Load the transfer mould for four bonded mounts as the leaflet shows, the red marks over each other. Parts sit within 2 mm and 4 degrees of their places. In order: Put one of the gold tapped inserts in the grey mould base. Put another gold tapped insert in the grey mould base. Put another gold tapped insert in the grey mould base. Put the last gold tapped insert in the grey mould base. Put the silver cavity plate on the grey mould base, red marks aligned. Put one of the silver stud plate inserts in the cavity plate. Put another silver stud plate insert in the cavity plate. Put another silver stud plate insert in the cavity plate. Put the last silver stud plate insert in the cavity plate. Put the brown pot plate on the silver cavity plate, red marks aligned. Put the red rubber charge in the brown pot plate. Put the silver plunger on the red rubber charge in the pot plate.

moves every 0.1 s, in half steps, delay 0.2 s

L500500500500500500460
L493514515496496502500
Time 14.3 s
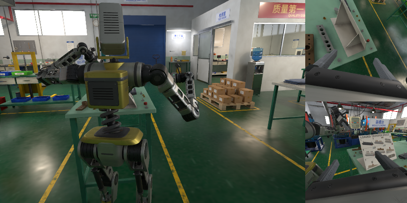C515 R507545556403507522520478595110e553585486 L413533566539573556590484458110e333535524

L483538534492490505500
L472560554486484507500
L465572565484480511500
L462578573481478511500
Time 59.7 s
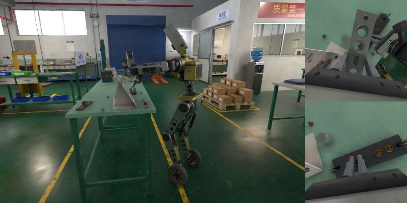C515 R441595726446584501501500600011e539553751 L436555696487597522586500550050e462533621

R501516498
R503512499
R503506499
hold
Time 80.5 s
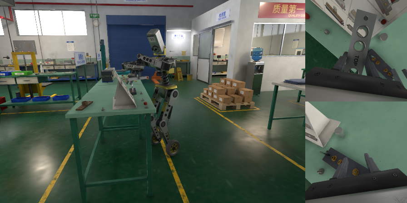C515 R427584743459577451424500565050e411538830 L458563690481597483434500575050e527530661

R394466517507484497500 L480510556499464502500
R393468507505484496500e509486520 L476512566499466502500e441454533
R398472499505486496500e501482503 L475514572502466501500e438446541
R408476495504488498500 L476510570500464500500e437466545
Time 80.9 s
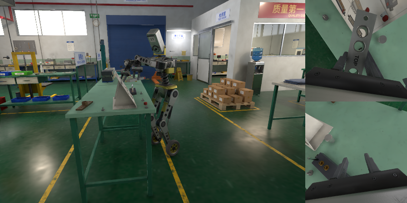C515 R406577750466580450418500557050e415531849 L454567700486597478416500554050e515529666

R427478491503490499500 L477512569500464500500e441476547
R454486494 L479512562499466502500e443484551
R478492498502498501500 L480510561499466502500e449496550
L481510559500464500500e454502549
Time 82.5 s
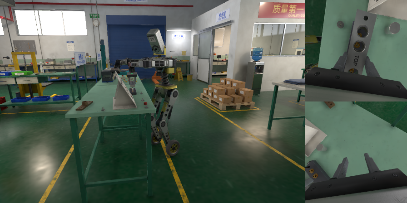C515 R383571748472582450412500548050e414528846 L441585735504597475401500486050e486527693

hold
L502490501
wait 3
L500494500497498501500
L500498500
L502504501499498502500
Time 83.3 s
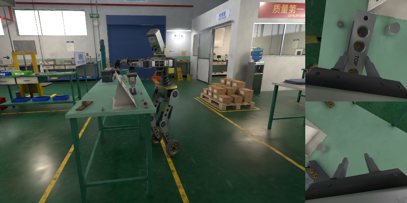C515 R383571748472582450412500548050e414528846 L441585735504597475401500486050e486527693

L502510501
L502520501
L501532498
L501538498
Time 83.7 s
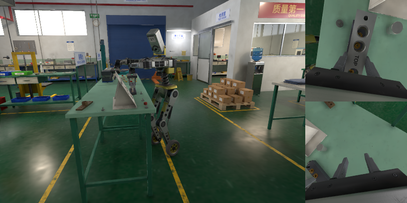C515 R383571748472582450412500548050e414528846 L441588735503597475401499485050e486529693

L501534498
L501522498
L501510498
hold
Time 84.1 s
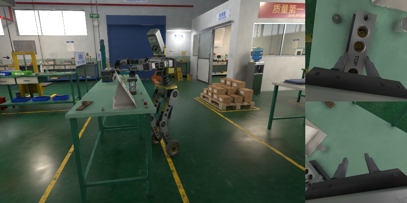C515 R383571748472582450412500548050e414528846 L441598734503597475401499485050e486534694

L501492498
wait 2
L501502498497498501510
L501502498497498501509
hold
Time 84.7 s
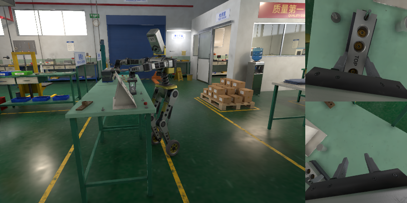C515 R383571748472582450412500548050e414528846 L441599734503597475401499485050e486535694

hold
L502496501
L502482501
L500472500
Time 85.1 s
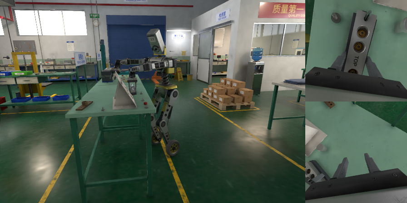C515 R383571748472582450412500548050e414528846 L441599734503596474401499484059e486535694

L500470500
L501462491500502500475
L503448473
L506448447498506499500
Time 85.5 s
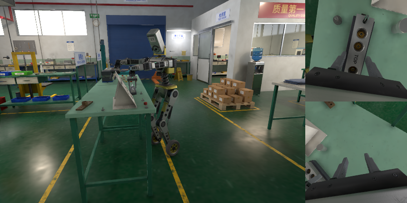C515 R383571748472582450412500548050e414528846 L441595734503596474401499484059e486532694

L509470416494510498500
L514490394494510498500
L517498389494510498500
L521500390494510498500
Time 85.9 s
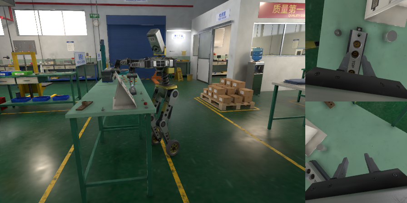C515 R383571748472582450412500548050e414528846 L443586724502596472401499489034e491527686

R500500500 L525500392494510498500e562486445
L527498391493510500500e563484450
L529498393493512500500
L531498394493512500500
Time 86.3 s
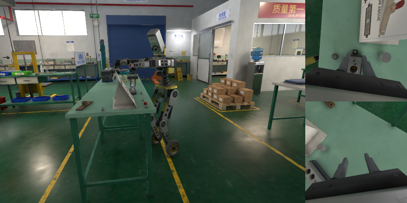C515 R383571748472582450412500548050e414528846 L447586700501595468400500496034e503525674

L532498395493512500500
L534498396493512500500
L534498396493512500500
L534500396492512502500
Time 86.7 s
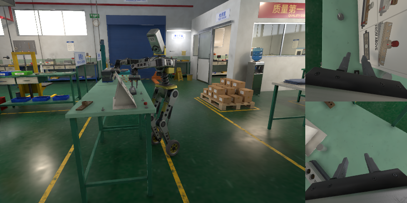C515 R383571748472582450412500548050e414528846 L453585677497593463400499505034e518523664

L535502394492510502500
L537504395493510500500e562500485
L537506395493512500500e557500489
L536508397493512500500e555502493
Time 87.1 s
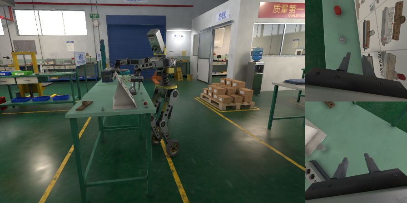C515 R383571748472582450412500548050e414528846 L461585655493591459401499513034e533523659

L536510397494510501500e551508495
L536510397494510501500e547506497
L537512398493512503500
L537514398492512502500
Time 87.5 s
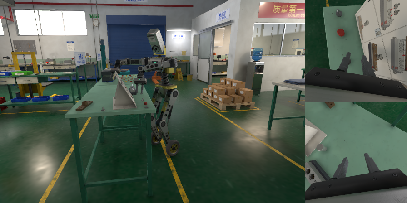C515 R383571748472582450412500548050e414528846 L468587633490589455402500522034e545524657

L537516398492512502500
L535518399493512503500
L536520400493512503500
L535520406494510501500
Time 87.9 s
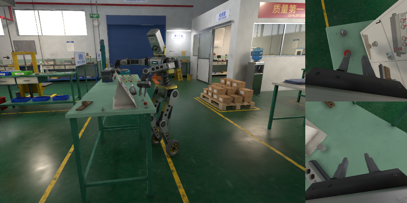C515 R383571748472582450412500548050e414528846 L476590611485586452405500530034e552526657

L533518416494508501500
L524514434494508501500
L514508459
L506504480497502501500
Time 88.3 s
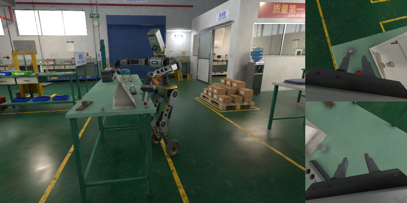C515 R383571748472582450412500548050e414528846 L484594591480584450407500537034e553530657

hold
L501502498
hold
hold
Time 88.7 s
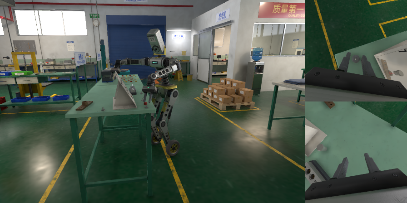C515 R383571748472582450412500548050e414528846 L486595585479583449408500539034e552531657

hold
hold
hold
L498500499
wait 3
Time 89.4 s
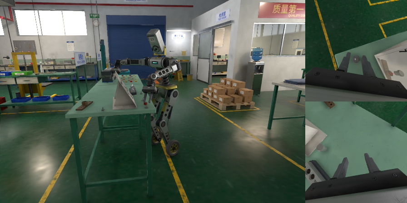C515 R383571748472582450412500548050e414528846 L486596585479583449408500539034e552531657

L494514501503502499500
L489530502
L490536501
L496532500e486508500
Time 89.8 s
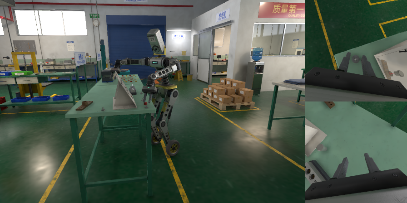C515 R384571748472582450412500548050e414528846 L486596585479584449408500540034e551532657

L500522500e492500502
L500514500e494500501
L500508500e497504501
hold
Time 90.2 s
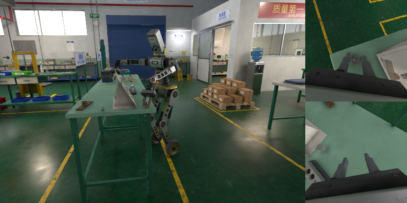C515 R383571748472582450412500548050e414528846 L484603585478584450408500540034e548534657

hold
L502500501500500500466
hold
hold
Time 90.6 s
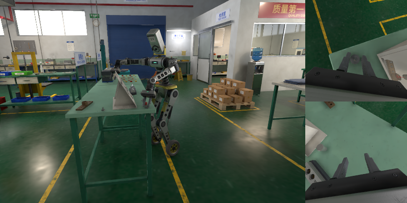C515 R383571748472582450412500548050e414528846 L484604585478584450408500540034e548534657

hold
hold
L500494500
L499484502
L496460514500502500500
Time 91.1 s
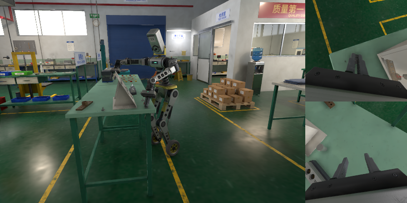C515 R383571748472582450412500548050e414528846 L484604585478584450408500540008e548534657

L488442533500506500500
L480448564500514500500
L473466590500520500500
L470478602500522500500
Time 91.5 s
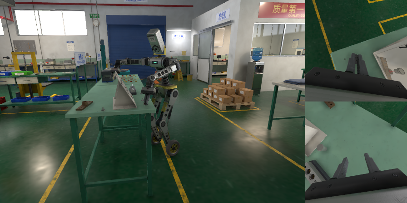C515 R383571748472582450412500548050e414528846 L483597588477584450409500542008e552531657

L468482605502522501500
L467484607502522501500
Re499500502 L468482605500522500500e511488502
L469482606501522498500e506484502
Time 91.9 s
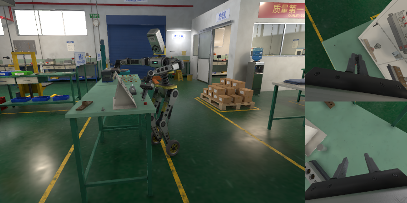C515 R383571748472582450412500548050e414528846 L477591609470584454416500555008e560528658

L469482606501522498500
L469484606502522501500
L468484605502522501500
L469486606500520500500
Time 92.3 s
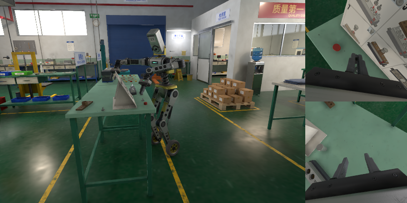C515 R383571748472582450412500548050e414528846 L471587631463584460426500568008e561526658

L469488606500520500500
L469488606500522500500e461488498
L469490606501522498500
L469490606501522498500
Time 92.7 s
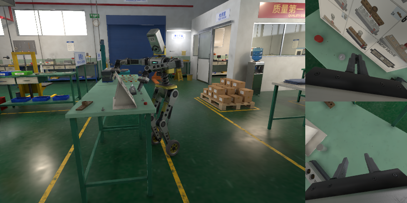C515 R383571748472582450412500548050e414528846 L464584654457584465437500578008e557525657

L469492606502522501500
L469494606502522501500
L468496608500522500500e429492507
L468498608500522500500e419490514
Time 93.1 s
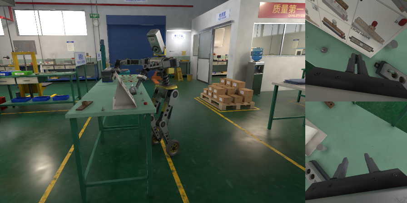C515 R383571748472582450412500548050e414529846 L458582677453584473451500587008e546524657

L469498606500522500500e419494519
L471498607500522500500e417496525
L471498607500522500500
L470500609502522501500
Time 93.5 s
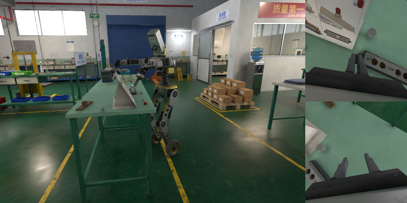C515 R383571748472582450412500548050e414528846 L451581700449584481465500594008e530522660

L471500607502520501500
L471500607500520500500e418500549
L470500605500522500500e424496555
L476508589500520500500
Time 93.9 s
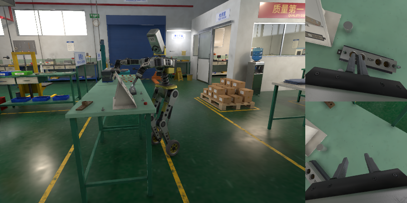C515 R383571748472582450412500548050e414528846 L445581723446584489480500598008e512523668

L482518569502516501500
L487528546502510501500
L493534526
L498532511
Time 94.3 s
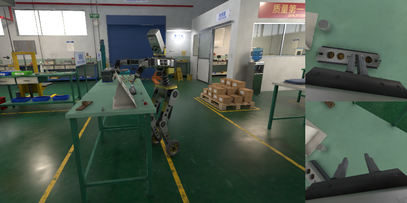C515 R383571748472582450412500548050e414528846 L440583742446584497494500600008e498524678

L501526503
L500514500
hold
hold
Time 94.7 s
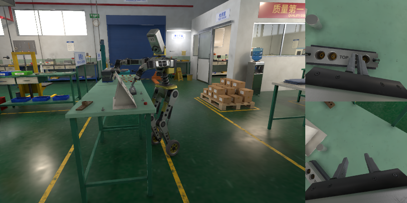C515 R383571748472582450412500548050e414528846 L439589745445584498496500600008e495529681

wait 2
L498504499
L497508501
L497508501
L497506501
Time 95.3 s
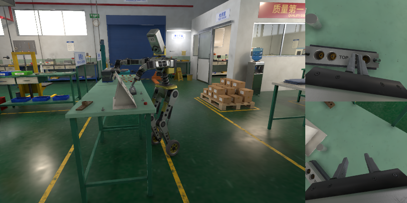C515 R383571748472582450412500548050e414528846 L438590745445584498496500600008e495529681

L497508501
L499514502
L500520500
L500526500
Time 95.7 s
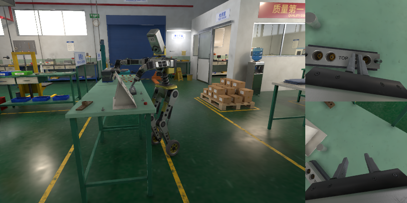C515 R383571748472582450412500548050e414528846 L438592745445584498496500600008e495530681

L500530500
hold
L500518500e497502505
L501512498e497496505
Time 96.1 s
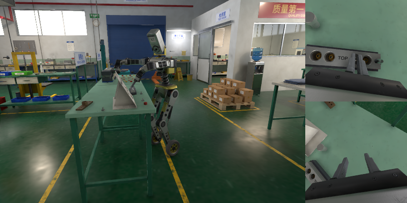C515 R384571748472582450412499548050e414528846 L438593745444583498496500600008e495532681

L500510500
hold
hold
hold
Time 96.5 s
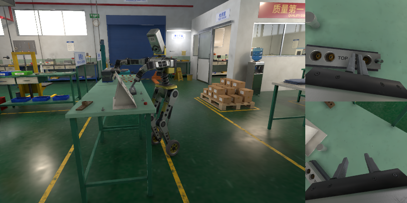C515 R384571748472582450412500548050e414528846 L438593745444583498496500600008e495531681

L500510500500500496511
hold
hold
hold
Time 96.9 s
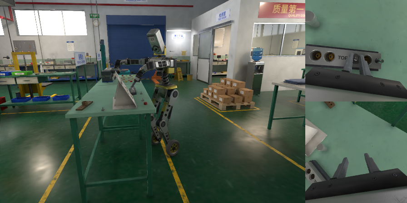C515 R384571748472582450412500548050e414528846 L438594745445584498496500600019e495531681

L498500499
L498480499
L500458496500498500515
L516456475500494500500
L531472449500490500500
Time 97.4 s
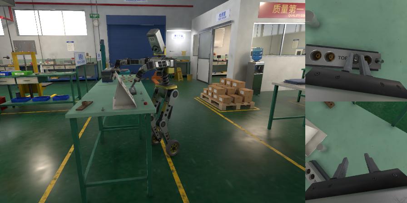C515 R383571748472582450412500548050e414528846 L438592745446584498496500600019e495530681

L544492424500486500500
L554504413499484497500e570490443
L557512408499482497500e580492442
L556512405499482497500
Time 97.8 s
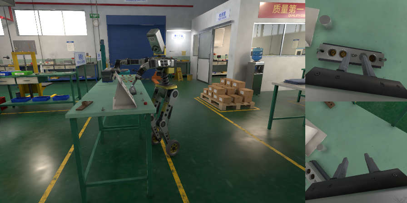C515 R383571748472582450412500548050e414528846 L444586736446584495489500599034e503526674

L555514404499482497500
L551512402499484497500
L547512402499484497500e602498468
L542512398501484498500e602496478
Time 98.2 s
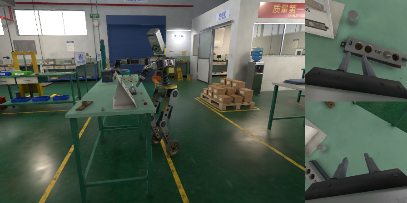C515 R383571748472582450412500548050e414527846 L456588716448585488477500597034e521526663

L536510397501482498500e598496485
L532510395499480497500
L528512394499480497500
L525514392499480497500
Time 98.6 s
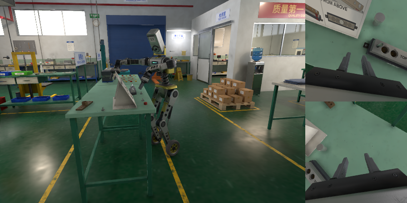C515 R383571748472582450412500548050e414528846 L465591694451586482465500594034e543526657

L522512393501482498500
L519510393501482498500
L516510391499482497500e532496506
L512512393499482497500e522494502
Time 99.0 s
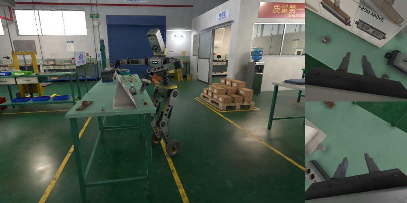C515 R383571748472582450412500548050e414528846 L470593672456586476452500588034e559527657

L511510402500484500500e508498503
L510508418500486500500
L508504443498490499500
L505504467499494497500
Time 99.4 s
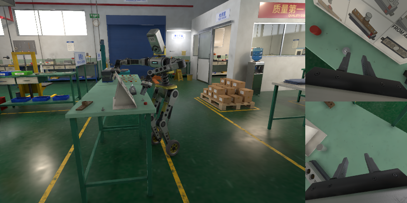C515 R383571748472582450412500548050e414528846 L473596649460587471442500581034e564526658

L501502487
L500500496
hold
hold
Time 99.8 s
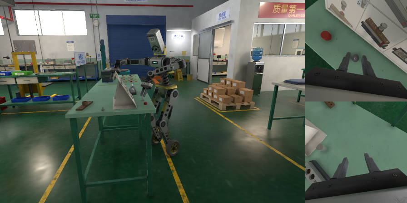C515 R383571748472582450412500548050e414528846 L474596641463588469438501578034e564526658

hold
L497514501500500504500
L496526502
L497532501501498503500
L497530501
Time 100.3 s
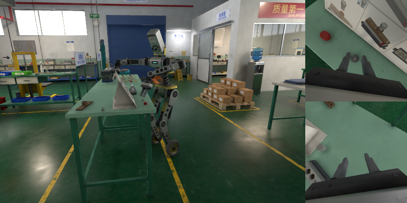C515 R383571748472582450412500548050e414528846 L474598641461587469438500578034e564527658

L500524500
L500516500
L500506500
hold
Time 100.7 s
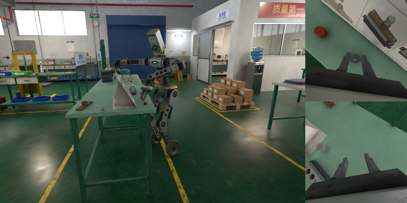C515 R383571748472582450412500548050e414528846 L474604641461587469437499577034e562529658

hold
L500500500500500500466
hold
hold
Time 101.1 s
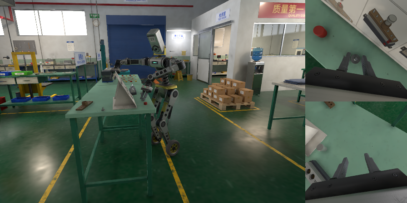C515 R383571748472582450412500548050e414528846 L474604641461587469437500578029e562529658

hold
L500498500
L500494500
L499484502
L496460514500502500500
